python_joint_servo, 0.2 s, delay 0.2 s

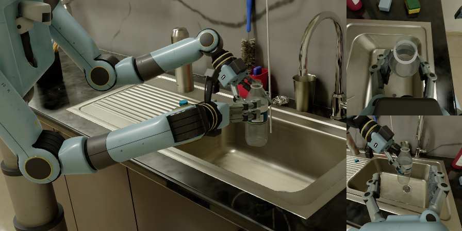R joints 19 -2 86 66 -65 111, 584 -32 217, 49 84 -23, 87 -49 3, 97. L joints 30 -8 77 23 -73 -43, 645 63 159, 50 -51 -70, -71 -70 0, 56. Torso joints 579. Camera 542 -1125 698, -10 91 -41, 99 5 -11
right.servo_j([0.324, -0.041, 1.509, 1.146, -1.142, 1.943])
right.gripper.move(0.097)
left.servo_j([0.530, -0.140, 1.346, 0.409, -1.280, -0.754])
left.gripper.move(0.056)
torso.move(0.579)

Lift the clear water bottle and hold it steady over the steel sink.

right.servo_j([0.306, -0.049, 1.516, 1.164, -1.114, 1.962])
left.servo_j([0.550, -0.150, 1.310, 0.417, -1.284, -0.782])
left.gripper.move(0.054)
